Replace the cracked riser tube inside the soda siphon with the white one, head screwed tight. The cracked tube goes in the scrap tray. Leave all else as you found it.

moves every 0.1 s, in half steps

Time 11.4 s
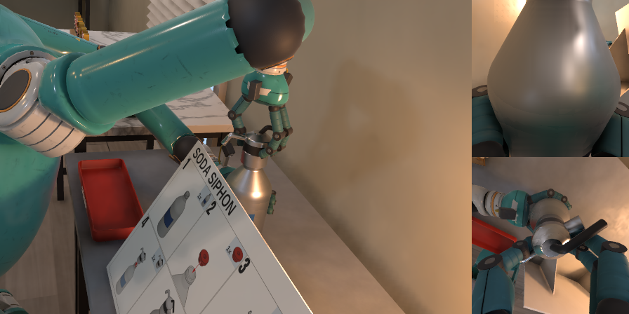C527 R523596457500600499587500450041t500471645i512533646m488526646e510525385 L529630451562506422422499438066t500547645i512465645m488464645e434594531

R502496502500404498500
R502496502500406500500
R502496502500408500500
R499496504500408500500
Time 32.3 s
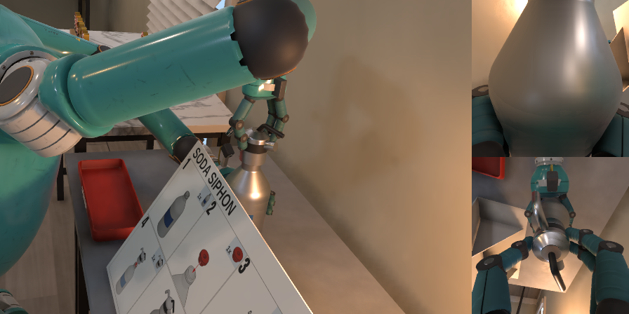C527 R522594457500600500573500569042t500470645i512528646m488530647e511528384 L529630451561506421421501439066t500548644i512466645m488465645e434594531

R500496500500418500500
R500486500500450502500
R500472500500482500500
R500452502
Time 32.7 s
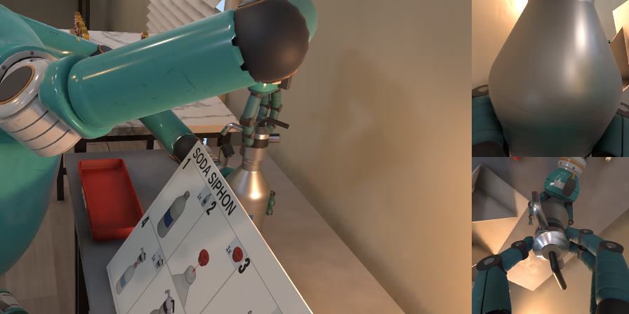C527 R522590457500600500548500588042t500470645i512528646m488530647e511529384 L529630451561506421421501439066t500548644i512466645m488465645e434594531

R500438500 Lt500481499i500513499m500514498
R500444500 Lt500494500i500504500m500505500
R500464500 Lt500501500i500499500m500499500
R500482500 Lt500501500i500498500m500498500
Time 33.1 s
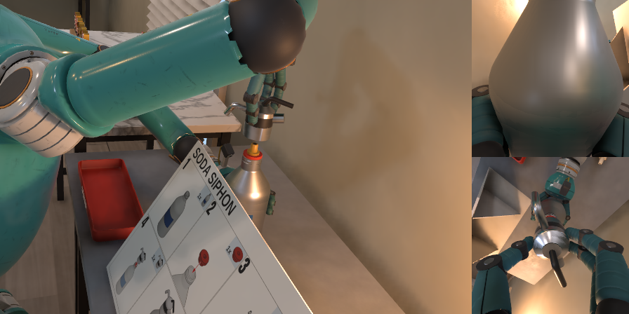C527 R522580457500600500548499588042t500470645i512528646m488529647e510526384 L529630451561506421421501439071t500552644i512463645m488463646e434594531

Lt500501500i500497500m500497500
Lt500502500i500497500m500497500
Lt500510501i500481501m500482501
Lt500521500i500469500m500472500
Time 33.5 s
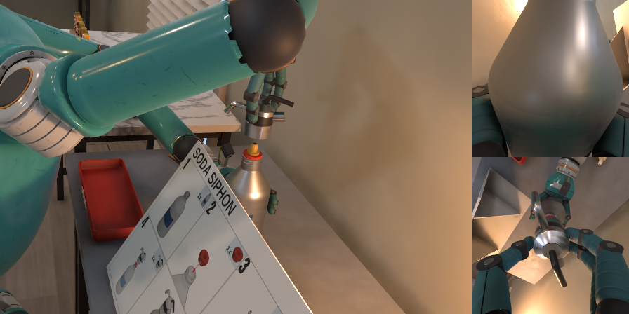C527 R522579457500600500548500588042t500470645i512528646m488529647e510526384 L528630451561507421421500439100t500563645i512445647m488446647e434593531

Li500470498m500472499
Lt500511500i500486499m500488499
Lt500505500i500500501m500499500
Lt500502500i500505501
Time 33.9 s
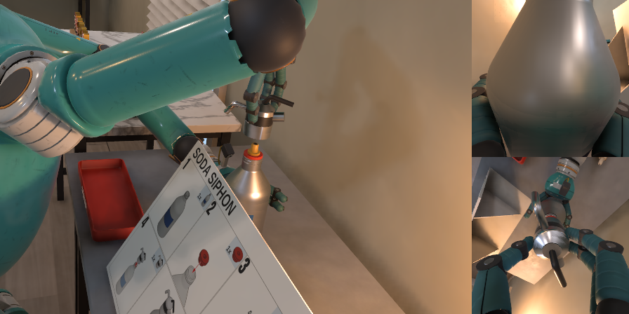C527 R522579457501600500548500588042t500470645i512528646m488529647e510526384 L528630450561507421421500439125t500575644i512432646m488434646e434593531

Lt500500501i500505501m500503501
Lt500498500
R505498497500504500500 Lt500497501m500501500
R511498493500506500500 Lt500493503i500504501m500503501
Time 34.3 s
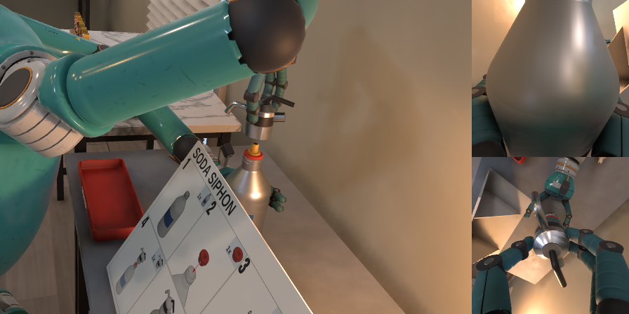C527 R523579457501600500549500587042t500470645i512528646m488529647e510526384 L528630450561507421421500439121t500574645i512436647m488436647e434593531

R522496485500514500500 L497498508t500494501i500497500m500497500
R535492477500522500500 L490496515t500494501
R547490468500526500500 L476492529t500496499
R553490463500530500500 L464488544t500499499
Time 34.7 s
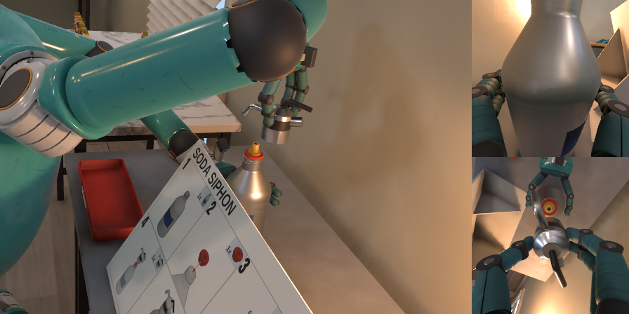C527 R531578451500600500563500577042t500470645i512528646m488529647e510528381 L525629455561507421421500439116t500567646i512433647m488434647e432593536

R556490461500534500500 L459484553
R558488461500534500500 L456482555t500499500i500501500m500501500
R558488461498534500500 L453486560t500490500i500510500m500509500
R558488461498534498500 L449488566502500498500t500488500i500512500m500511500
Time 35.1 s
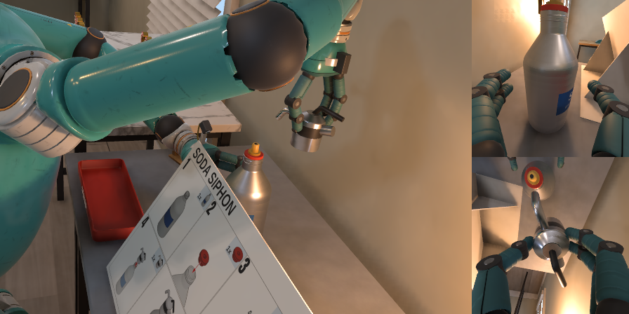C527 R544576443500600500581500558042t500470645i512528646m488529647e510529378 L515626468561507421421501438106t500562646i512439647m488438647e423589549

R556490461500534498500 L449484564509496495500t500490500i500511500m500511500
R556490461500534500500e504510499 L456474557513490492500t500494500i500511500m500511500
R553490465500532500500 L477456523520488489500t500496500i500511500m500511500
R547492468498528498500m500477493 L503434480524486487500t500496500i500511500m500511500
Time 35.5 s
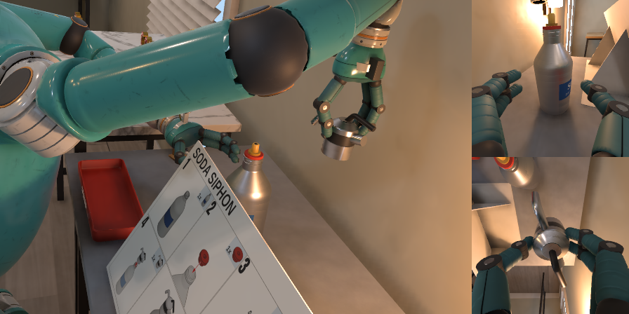C527 R556573435500600500593500536042t500470645i512528646m488529647e511531378 L508618477568512428427514433084t500553646i512452647m488452647e410587561

R535492477498520498500 L512418455526486487500t500494500i500512500m500511500
R522496485500512500500 L504412454528488488500t500492500i500512500m500511500
R509496493500506500500 L496416467528490488500t500491500i500512500m500512500e512502489
R502498498 L491428479524490489500t500491500i500512500m500512500e515486494
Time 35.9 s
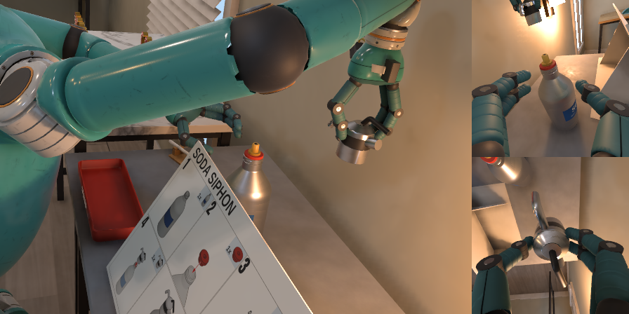C527 R561573432500600500596500528042t500470645i512528646m488529647e511530379 L509599469576519438435534432062t500544646i512466647m488465647e411591559

L496450483517492490500t500492500i500512500m500512500e515486494
L504476486511496493500t500489500i500512500m500513500e515496490
L507490491506498497500t500488500i500506500m500506500e511498491
Lt500488500i500505500m500506500e505500497
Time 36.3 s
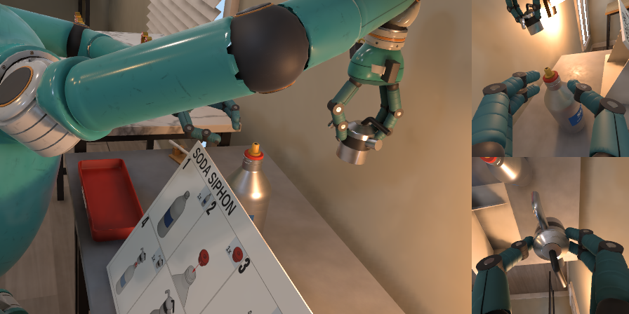C527 R561573432500600500596500528042t500470645i512528646m488529647e511530379 L510594466579521442439542433037t500532646i512477647m488477647e414589557

Lt500488500
Lt500496499i500506499m500506499
Lt500499500i500501500m500501500
Lt500497500
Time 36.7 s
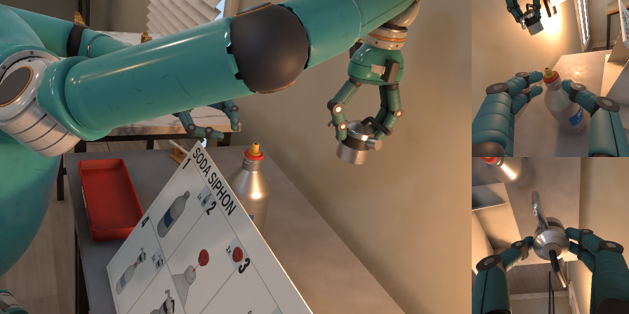C527 R561573432500600500596500528042t500470645i512528646m488529647e511530379 L510594466579521442439542433027t500525645i512481647m488481647e414589557

hold
Lt500497500m500499500
hold
L502500500
hold
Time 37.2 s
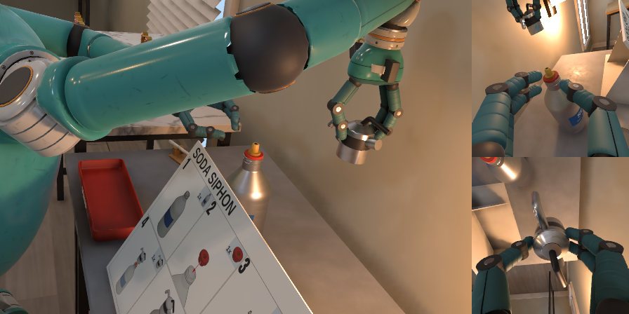C527 R561573432500600500596500528042t500470645i512528646m488529647e511530379 L510594466579521442439542432025t500522646i512480647m488480647e414589557

L500500500
L502500498
L511502493
L522504487
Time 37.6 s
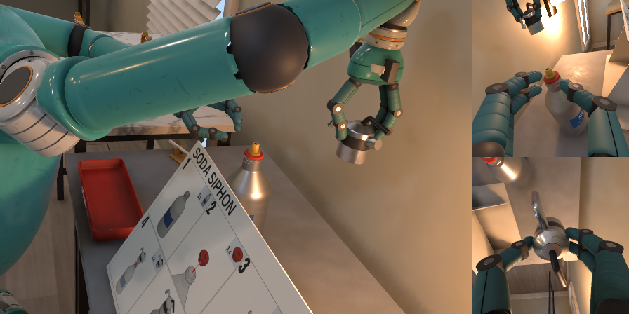C527 R561573432500600500596500528042t500470645i512528646m488529647e511530379 L512595465579521442439542433025t500522646i512480647m488480647e415589556

L533504478
L540506473
L540506473
L533506478
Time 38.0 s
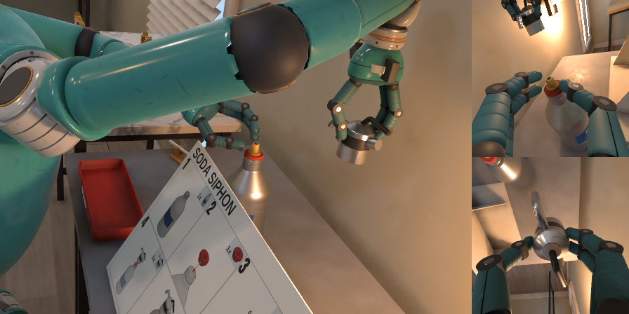C527 R561573432500600500596500528042t500470645i512528646m488529647e511530379 L520596460578521442439542433025t500522646i512480647m488480647e422589550

L524506483
L516504488t500495500i500505500m500506500
L509502493
Lt500495500i500506500m500506500
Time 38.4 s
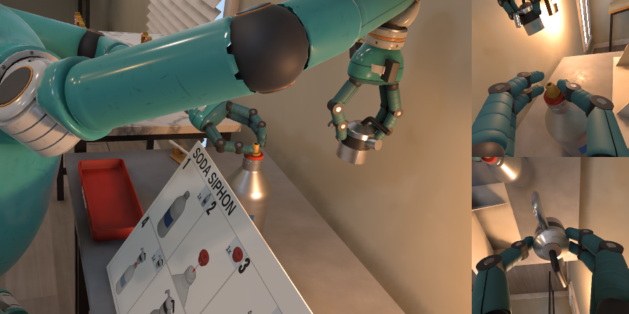C527 R561573432500600500596500528042t500470645i512528646m488529647e511530379 L523597458579521442439542433015t500517646i512485647m488485647e425589546

Lt500495500i500506500m500506500
Lt500495500i500506500m500506500
Lt500495500i500506500m500506500
L500500500t500499500i500506500m500501500
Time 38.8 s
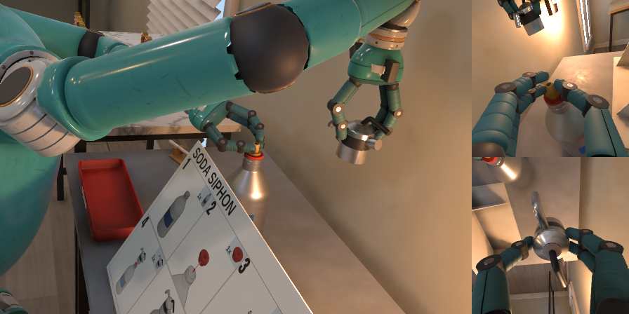C527 R561573432500600500596500528042t500470645i512528646m488529647e511530379 L523597458579521442439542433007t500514646i512490647m488488648e425589546

Li500506500m500501499
Lt500494497i500503498m500506497
Lt500487495i500506496m500511496
Lt500482492i500509494m500516494
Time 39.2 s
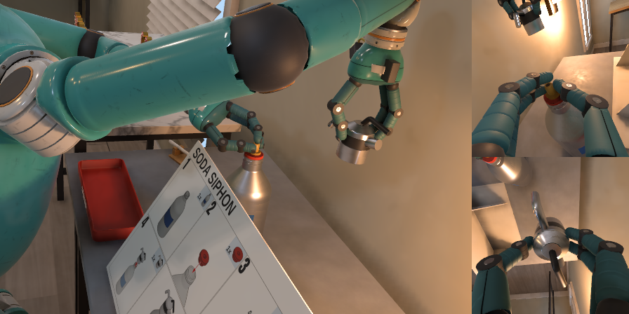C527 R561573432500600500596500528042t500470645i512528646m488529647e511530379 L523597458579521442439542433001t500511645i512497644m488488647e425590546

Li500509495m500517493
Li500506498m500519492
Lt500487494m500520491
L500498500
L500490500502502498500
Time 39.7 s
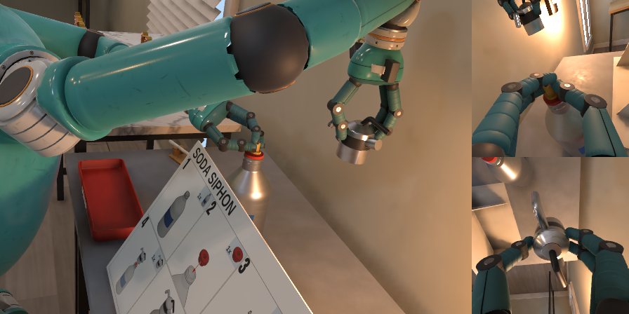C527 R561573432500600500596500528042t500470645i512528646m488529647e511530379 L523597458579521442439542433000t500509644i512501643m488487648e425589546

L498478500
L498464498505502497500
L498460498507502495500
L498466500507500495500
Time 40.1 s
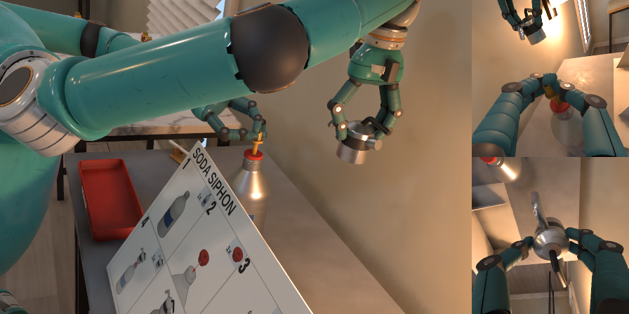C527 R561573432500600500596500528042t500470645i512528646m488529647e511530379 L523590457578521441439546435000t500509644i512501643m488487648e427583547

L498478500
hold
L500498500
hold
hold
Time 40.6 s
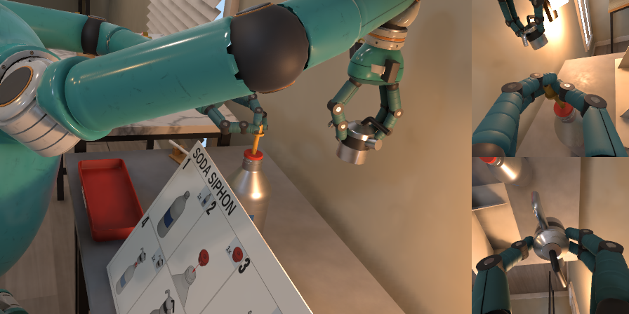C527 R561573432500600500596500528042t500470645i512528646m488529647e511530379 L523587457579521442440547436000t500509644i512501643m488487648e427581548

L500488500502502498500
L500472500
L498448498502500498500t500488494i500503498m500521490
Rt500527491m500476492 L498430498503498496500
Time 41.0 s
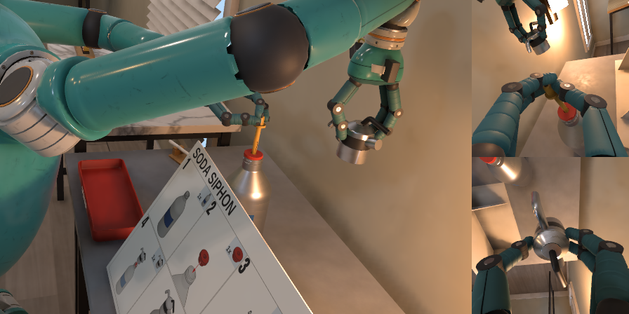C527 R561573432500600500596500528042t500470645i512528646m488529647e511530379 L523581457579521442440549437000t500509644i512501643m488487648e428576548

L498416498e506424503
L498408500502500500500e504408503
L498406500e498408500
L500408500
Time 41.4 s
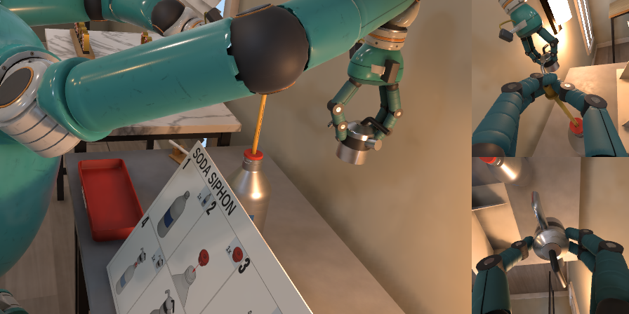C527 R561573432500600500596500528042t500470645i512528646m488529646e511531379 L523561457579521442441550437000t500509644i512501643m488487648e428558548

L500404500
L498412500502500502500
L492442499509504509500
L484480496516506516500
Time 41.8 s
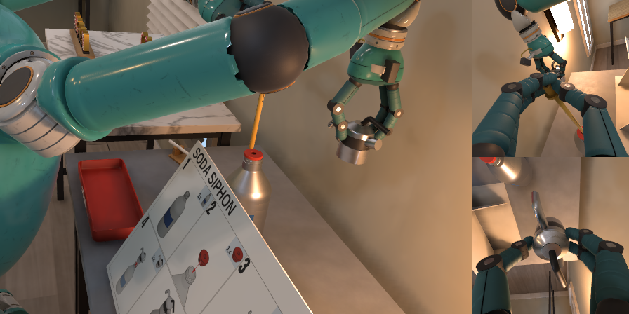C527 R561573432500600500596500528042t500470645i512528646m488529646e511530379 L522544457578525442439550439000t500509644i512501643m488487648e425538546

L475518495521508521500
L468550496523510523500
L464566495525510526500e501490494
L460572495525510526500e505494493
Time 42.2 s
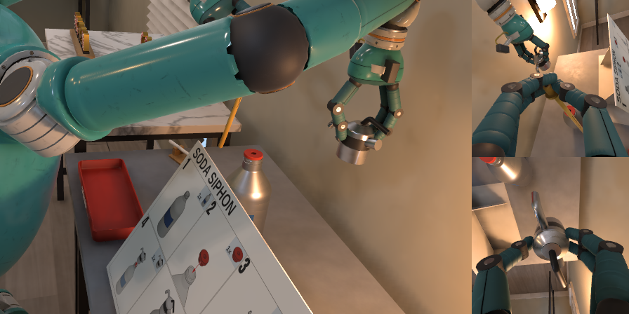C527 R561573432500600500596500528042t500470645i512528646m488529646e511530379 L515553456568547443427548452000t500509644i512501643m488487648e424532544

L456576494525510526500e507500493
L456582496525510526500e511506491
L454580496525512524500e512502489
L454582498525512524500t500488495m500521490e512500487
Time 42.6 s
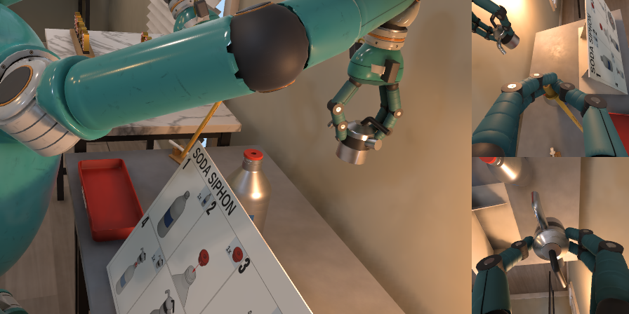C527 R561573432500600500596500528042t500470645i512528646m488529646e511530379 L505571455553568449415541467000t500509644i512501643m488487648e426532542

L452584499527510526500
L449586501527510524500
L447586501525510524500
L445586501525510524500
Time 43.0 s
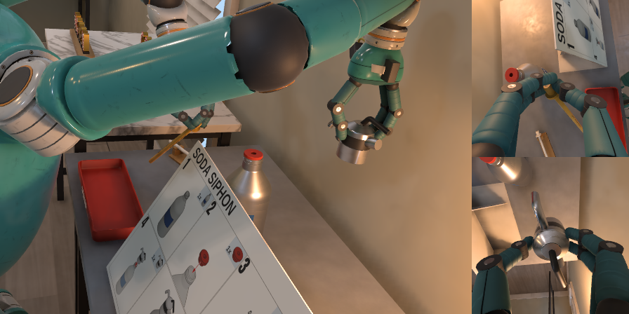C527 R561573432500600500596500528042t500470645i512528646m488529646e511530379 L494590455535585461406530481000t500510645i512501643m488488648e429533538

L445584503527512522500
L443584504527512522500e520502470
L441582506527510522500
L440580508527510522500
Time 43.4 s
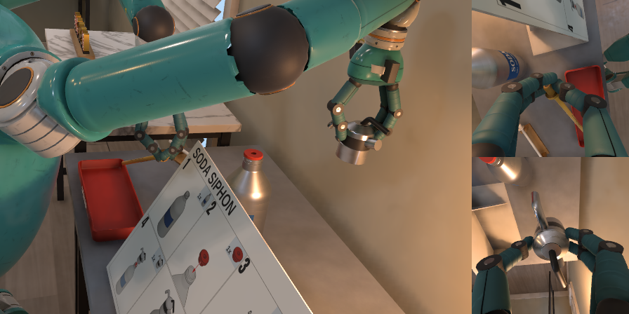C527 R561573432500600500596500528042t500470645i512528646m488529646e511531379 L481609456517596477401516494000t500510645i512501643m488488648e433535532

L440580508528510520500
L440580510528510520500
L442574512530510520500
L448568511530510520500e525514447
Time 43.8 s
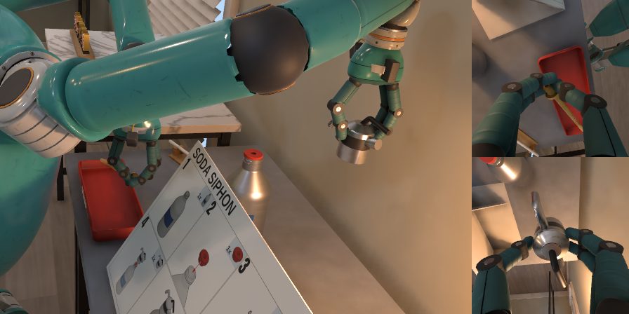C527 R561573432500600500596500528042t500470645i512528646m488529646e511531379 L467627459501600498400501503000t500510645i512501643m488488648e439539524

L460558509528510518500
L473546506524508515500
L483532504516504512500
L494516503509502507500
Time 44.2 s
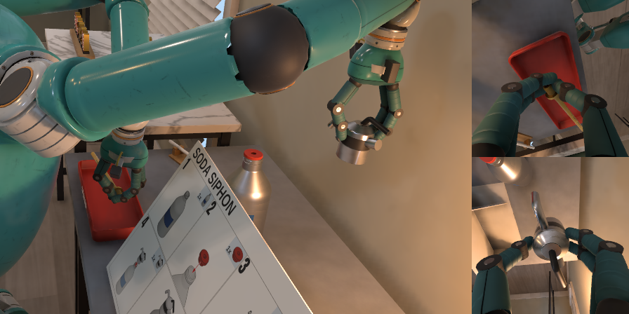C527 R561573432500600500596500528042t500470645i512528646m488529646e511530379 L460637461489598516401488508000t500510645i512501643m488488648e444543513

L498506502
L500502500
hold
hold
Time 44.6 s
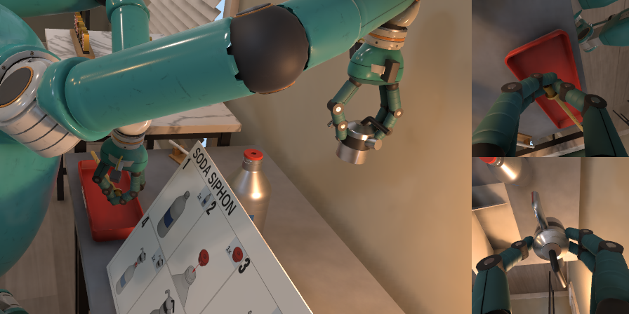C527 R561573432500600500596500528042t500470645i512528646m488529646e511530379 L460638461488598517401487508000t500510645i512501643m488488648e444544513

L500512500t500489495m500522489
L502528500500502502500
L502540500
L502544500502500500500
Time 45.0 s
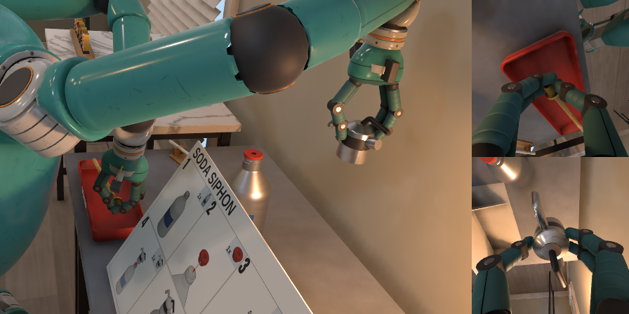C527 R561573432500600500596500528042t500470645i512528646m488529646e511530379 L460645461487598517401486509000t500510645i512501643m488488647e445548512

L502540500
L500528500t500491497i500502499m500516493
L500516500t500497499i500501500m500506498
Lt500501500i500499500m500499500
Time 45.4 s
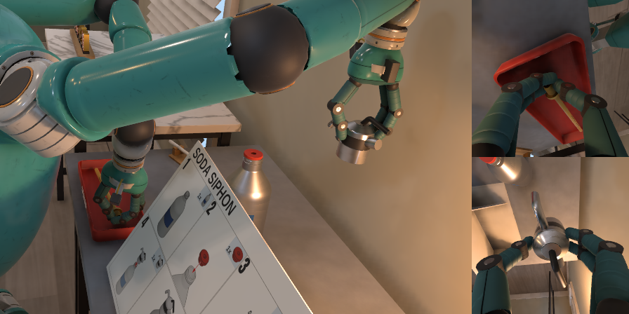C527 R561573432500600500596500528042t500470645i512528646m488529646e511530379 L460650461487598518401486509000t500511645i512501643m488487648e446552510

L500502500t500502499i500498500m500498500
Lt500503500i500496500m500497500
Lt500504499i500495500m500496499
Lt500510500i500484502m500492499
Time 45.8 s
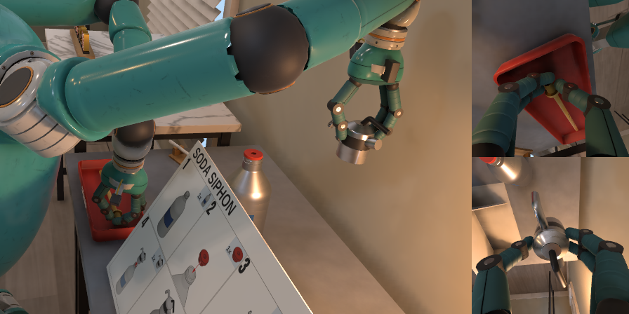C527 R561573432500600500596500528042t500470645i512528646m488529646e511530379 L460651461488598518401486509008t500515645i512497643m488484647e446552510

Lt500507500i500484503m500495499
Li500486503
hold
Li500496501
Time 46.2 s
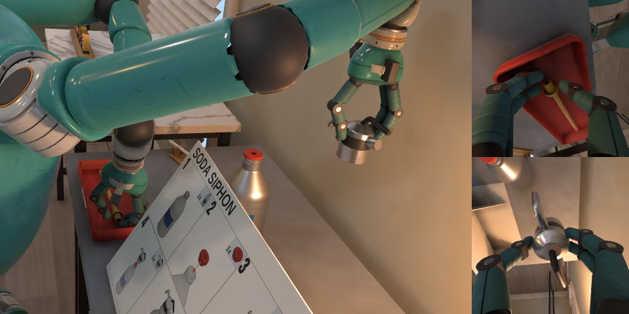C527 R561573432500600500596500528042t500470645i512528646m488529646e511530379 L460651461488598518401486509023t500521645i512482646m488479647e446552510

L500498500
L500486500
L500472500
L502454502
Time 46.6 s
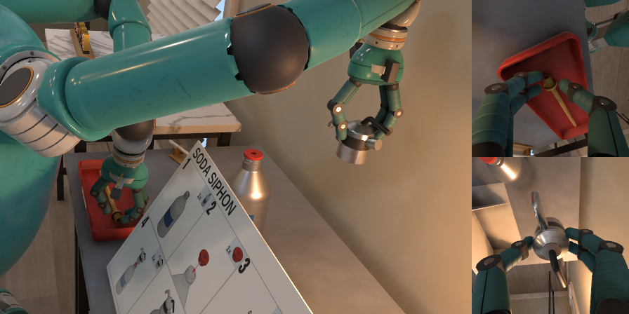C527 R561573432500600500596500528042t500470645i512528646m488529646e511530379 L460646461488598518401486509024t500521645i512480646m488479647e446550511

L507444505e490462511
L533454525500496498500e489470519
L562474547502492498500e493492523
L578488563502492498500e495504525
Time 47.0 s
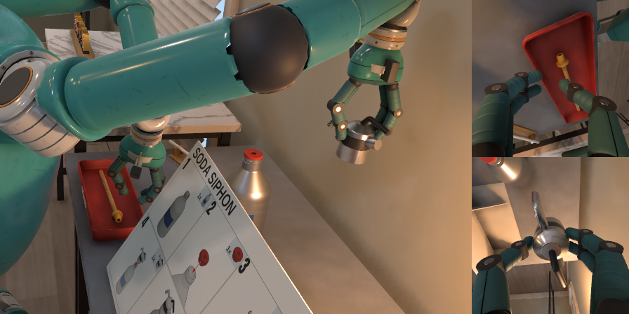C527 R561573432500600500596500528042t500470645i512528646m488529646e511530379 L470638468488598518401487505024t500521645i512480646m488479647e444545515

L583494570503490496500
L583496570503488494500
L581496570503488494500
L581492572505486493500
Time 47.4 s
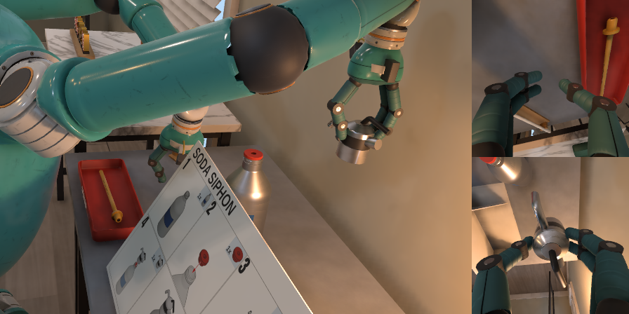C527 R561573432500600500596500528042t500470645i512528646m488529646e511531379 L488636484489598519401490496024t500521645i512480646m488479647e443548519

L579490571505486493500
L577488571505484491500
L577488573505482491500
L571490570505482491500
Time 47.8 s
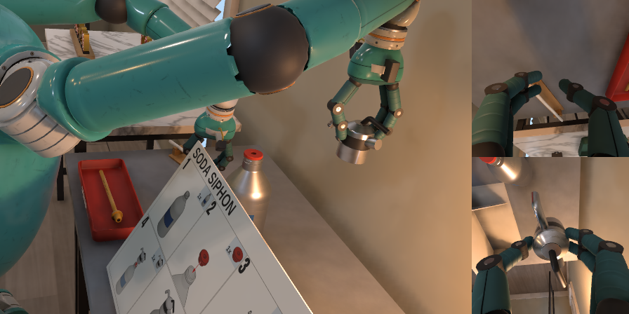C527 R561573432500600500596500528042t500470645i512528646m488529646e511531379 L505634501492597522402496482024t500521645i512480646m488479647e444553519

L562496563505484491500
L542504544505486491500
L523510525503490492500
L511508512
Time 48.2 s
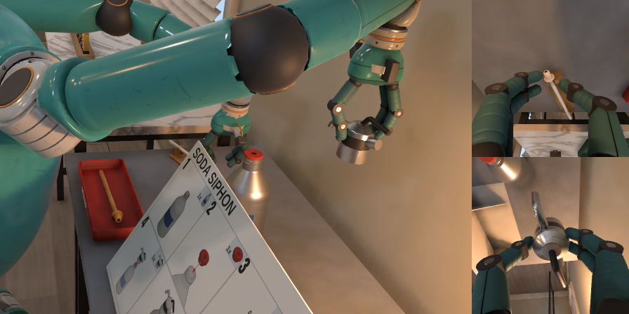C527 R561573432500600500596500528042t500470645i512528646m488529646e511531379 L513635510495597523404502473024t500521645i512480646m488479647e446559516

hold
hold
hold
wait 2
L499510504
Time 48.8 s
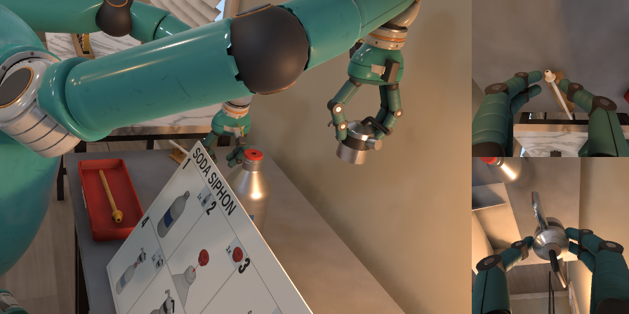C527 R561573432500600500596500528042t500470645i512528646m488529646e511531379 L513635510496597524404502473024t500521645i512480646m488479647e446559516

L501520508
L500534512500498500500
L502544514
L500544512
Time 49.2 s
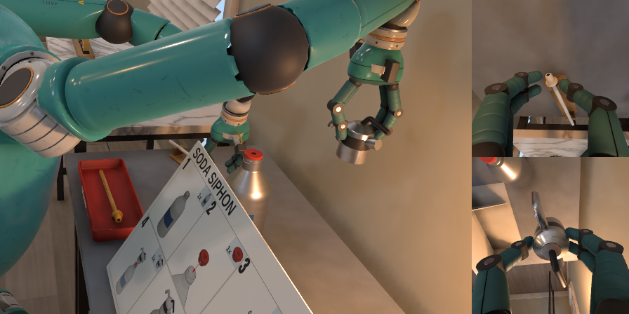C527 R561573432500600500596500528042t500470645i512528646m488529646e511531379 L513642512495597524404502473024t500521645i512480646m488479647e446564515

L499538510
L499530508
L499522506t500497500i500503500m500504500
L499512504t500496500i500504500m500505500
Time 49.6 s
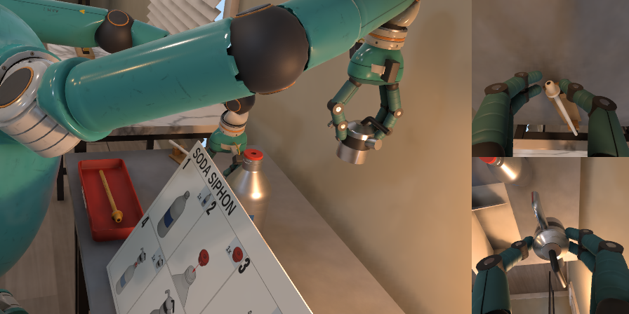C527 R561573432500600500596500528042t500470645i512528646m488529646e511531379 L513648514495597524404502473023t500521645i512481646m488480647e446569515

hold
L500502500t500496500i500504500m500505500
Lt500496500i500504500m500505500
L500500500t500496500i500504500m500505500
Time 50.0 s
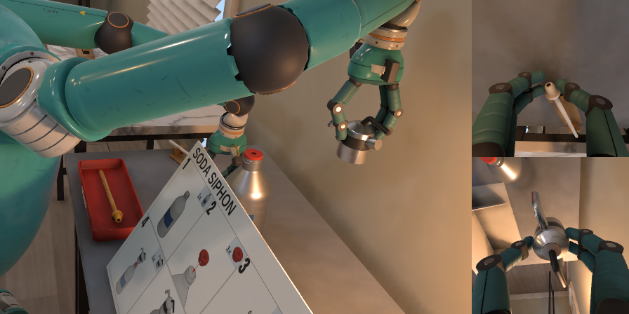C527 R561573432500600500596500528042t500470645i512528646m488529646e511531379 L513649514495597524404502473013t500515645i512486646m488486647e446569515

Lt500496500i500504500m500505500
Lt500498501i500504501m500502500
Lt500501500i500504500m500500499
Li500505500m500500499
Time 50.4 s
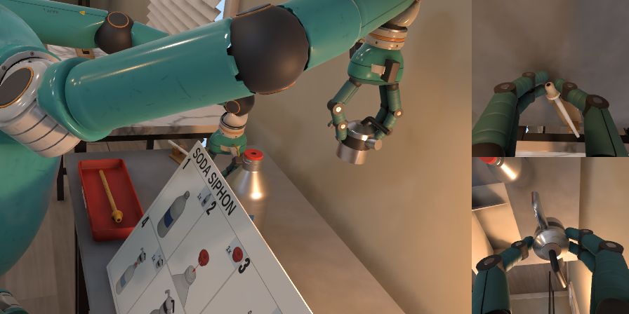C527 R561573432500600500596500528042t500470645i512528646m488529646e511531379 L513649514495597524404502473008t500514646i512490647m488487647e446569515

Li500505500
Lt500499500i500502500
Lt500493497i500503498m500505498
Lt500486495i500507496m500510497
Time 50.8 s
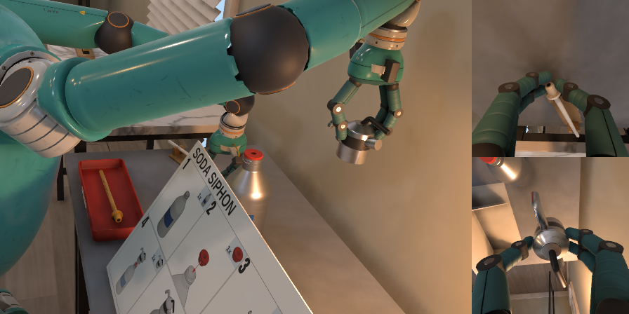C527 R561573432500600500596500528042t500470645i512528646m488529646e511531379 L513649514495597524404502473006t500514645i512494646m488488646e446569515

L500498500t500483492i500510494m500514494
L500490500t500486494i500508496
L498480500500502502500m500517493
L498468500500506502500t500489495e499470504
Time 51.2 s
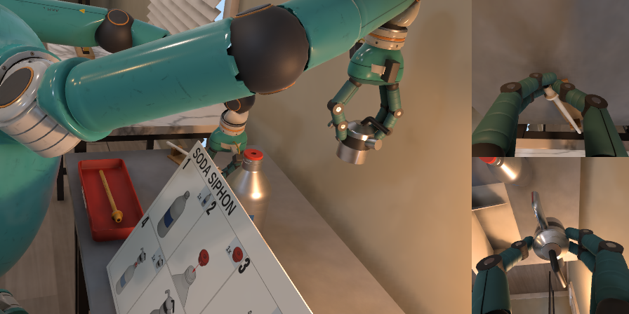C527 R561573432500600500596500528042t500470645i512528646m488529646e511531379 L513647514495597524404502473000t500509644i512501642m488487647e446568515

L496458499500508502500
L498462500500508502500
L498476500
L498488498500502502500
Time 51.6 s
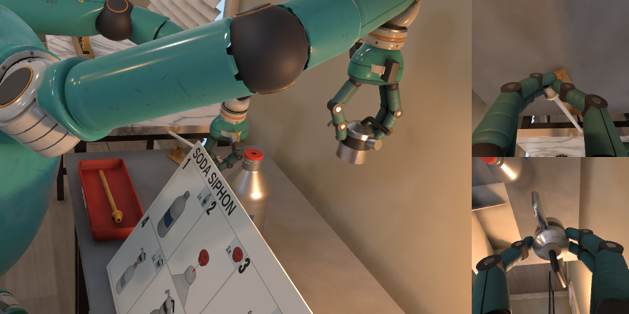C527 R561573432500600500596500528042t500470645i512528646m488529646e511530379 L513640514495597524402501478000t500509644i512501643m488487647e445561517

R500498500
hold
hold
L500488500496500497500
